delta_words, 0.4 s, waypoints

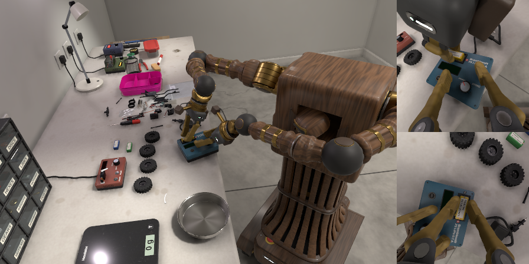R -101 657 840, -40 90 -17, -41 0 91, 16. L -38 661 821, -70 57 44, 53 0 85, 50. Camera 713, -5 61 79, 100 9 0

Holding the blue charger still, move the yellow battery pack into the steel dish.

R up 30 tipaway 0 close 16 L left 1 down 11 tipnear 1 tipright 1
